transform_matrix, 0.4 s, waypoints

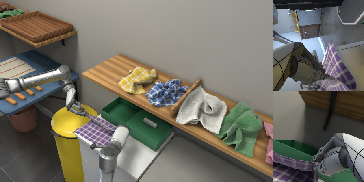R 699 -50 805, 53 43 -73, 77 12 63, 0, tips 18 45 135, 27 53 135, 8 50 135, -11 47 60. L 650 191 808, 40 -75 -53, 88 47 0, 0, tips 18 -45 135, 25 -56 136, 7 -51 135, -11 -46 60. Base. Camera 162 -571 1637, 62 51 -60, 67 -74 7
right matrix: -0.357 0.766 0.534 0.699 0.895 0.117 0.430 -0.050 0.267 0.632 -0.728 0.805; gripper: 0.000; thumb: 0.018 0.045 0.135; index: 0.027 0.053 0.135; middle: 0.008 0.050 0.135; ring: -0.011 0.047 0.060
left matrix: -0.250 0.884 0.396 0.650 0.467 0.468 -0.750 0.191 -0.848 -0.003 -0.529 0.808; gripper: 0.000; thumb: 0.018 -0.045 0.135; index: 0.025 -0.056 0.136; middle: 0.007 -0.051 0.135; ring: -0.011 -0.046 0.060
base: 0.000 0.000 0.000

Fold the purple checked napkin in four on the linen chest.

right matrix: -0.361 0.756 0.546 0.679 0.900 0.128 0.417 -0.054 0.245 0.641 -0.727 0.790; thumb: 0.021 0.068 0.125; index: 0.022 0.042 0.130; middle: 0.005 0.040 0.130
left matrix: -0.237 0.897 0.373 0.627 0.473 0.442 -0.762 0.187 -0.848 -0.004 -0.529 0.791; thumb: 0.021 -0.069 0.125; index: 0.022 -0.044 0.131; middle: 0.005 -0.041 0.130
